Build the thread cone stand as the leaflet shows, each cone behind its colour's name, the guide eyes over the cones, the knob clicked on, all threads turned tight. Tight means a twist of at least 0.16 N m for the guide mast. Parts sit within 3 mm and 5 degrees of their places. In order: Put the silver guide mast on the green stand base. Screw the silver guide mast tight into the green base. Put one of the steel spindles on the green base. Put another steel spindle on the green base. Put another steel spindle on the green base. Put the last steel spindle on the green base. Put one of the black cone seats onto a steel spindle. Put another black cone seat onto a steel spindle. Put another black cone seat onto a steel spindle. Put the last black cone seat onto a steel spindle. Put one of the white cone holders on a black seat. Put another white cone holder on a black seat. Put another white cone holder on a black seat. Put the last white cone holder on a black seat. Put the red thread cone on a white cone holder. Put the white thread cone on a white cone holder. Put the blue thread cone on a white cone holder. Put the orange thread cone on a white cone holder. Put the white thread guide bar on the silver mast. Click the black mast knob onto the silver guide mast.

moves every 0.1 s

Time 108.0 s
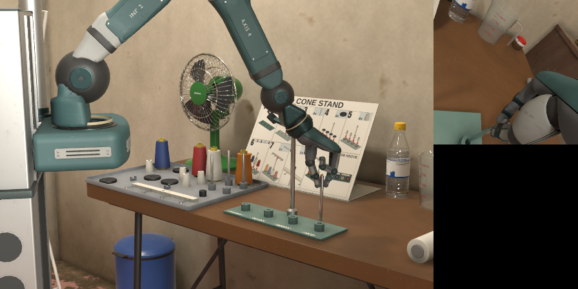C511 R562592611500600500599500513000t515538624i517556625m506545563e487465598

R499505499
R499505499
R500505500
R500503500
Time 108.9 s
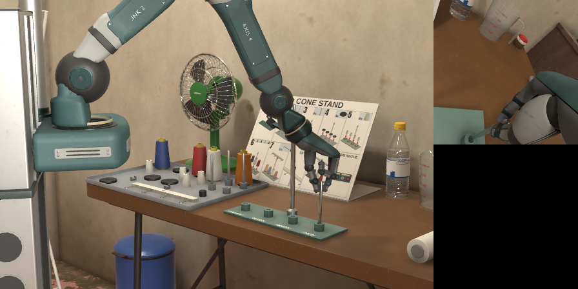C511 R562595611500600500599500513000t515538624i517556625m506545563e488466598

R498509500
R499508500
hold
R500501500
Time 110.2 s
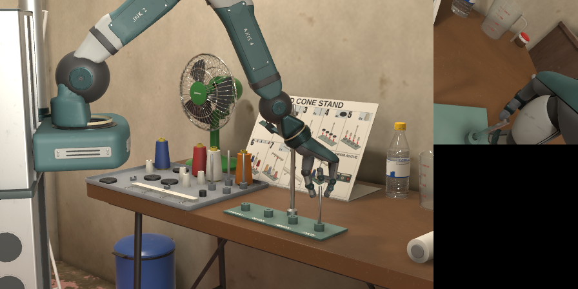C511 R561597611500600500599500513009t515530625i516564625m506543566e490468598

Rm500500504
R499492500m500500503
R498478501m500500502
R493465504500499500500m500500502
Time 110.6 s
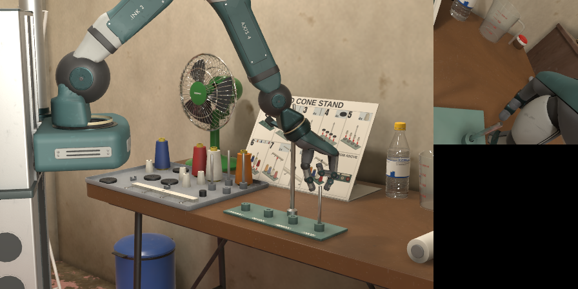C511 R561591612500600500599500513010t515529624i515564625m507543570e487465598

R484457508500498500500m500500502
R473461514500496500500m500500502
R462473520500494500500m500500502
R455487525500492501500m500500502
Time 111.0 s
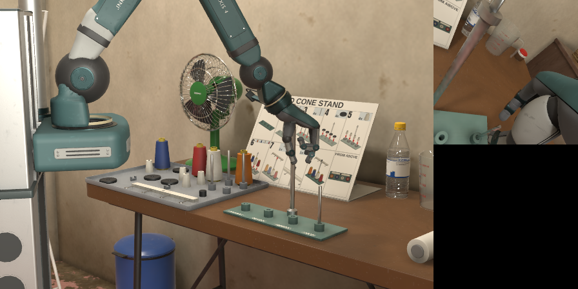C511 R548578618501600500598499520010t515529624i515564625m507543572e472454598

R452497528500491501500m500501502
R453502532500490501500
R456503536500488501500
R460504541500487501500
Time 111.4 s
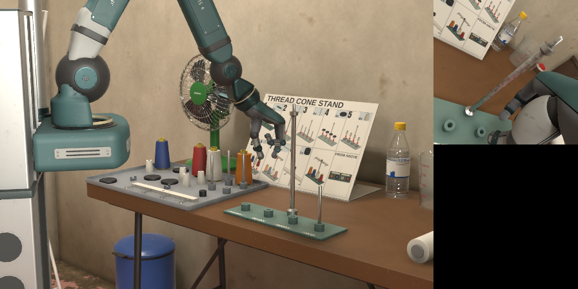C511 R532578629500600500594500533010t515529624i515564625m507544574e462450601

R464504546500486500500
R469504550501485500500
R474504554501485501500
R477504556500485501500
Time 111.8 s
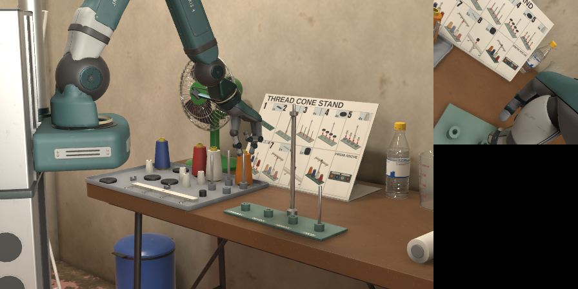C511 R518579650500600499584500554010t515529624i515564625m507544574e459450608

R479504557500485501500
R479504557501486500500
R479504557501487500500
R479504557501488500500
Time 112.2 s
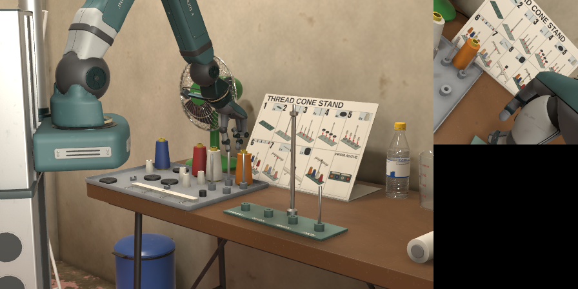C511 R510581672500600499572500569010t515529624i515564625m507544574e459452617

R480503557501488500500
R480503556501488500500
R479504556500489500500
R479504556500490501500
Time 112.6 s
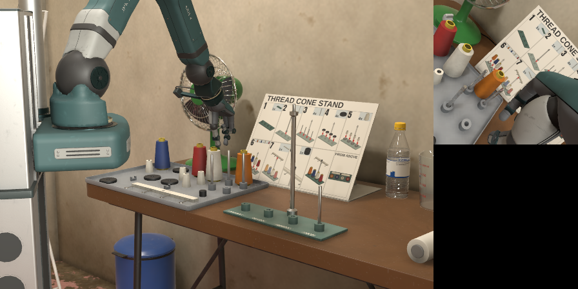C511 R503582694500600499559500580010t515529624i515564625m507544574e458457627

R479504556501490500500
R483507547501492500500
R488514532501495500500
R493515518501497500500
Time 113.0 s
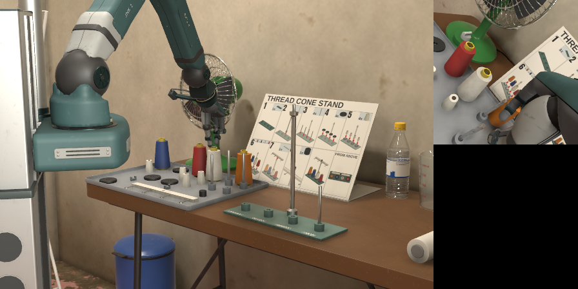C511 R498586711500600500551500586010t515529624i515564625m507544574e458463637

R496508508
hold
hold
hold
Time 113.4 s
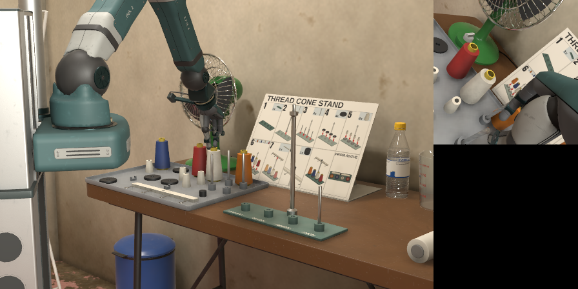C511 R497587712500600500551500586010t515529624i515564625m507544574e458464639

R500512501
R499524501
R500528500
R500523500
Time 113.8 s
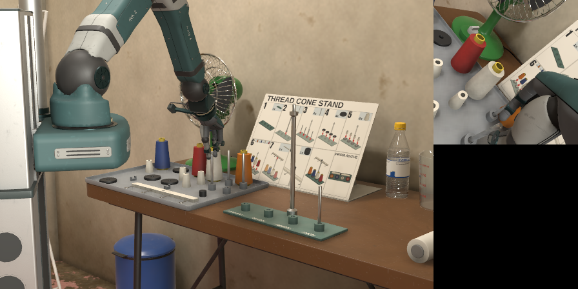C511 R497596712500600500551500586010t515529624i515564625m507544574e460469643

R500513499
R500505500
hold
hold
Rt500505500i501495500
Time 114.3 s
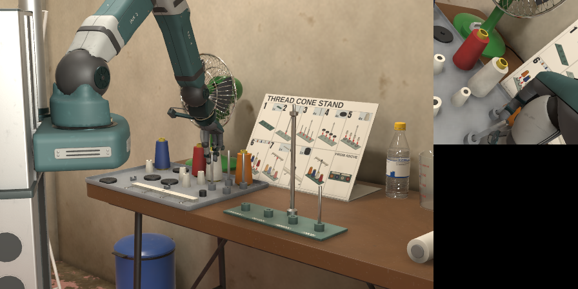C511 R497598712500600500551500586010t515529624i515564625m507544574e462471645

hold
Rt500505500i501495500
Rt500505500i500495500
Rt500505500i500495500
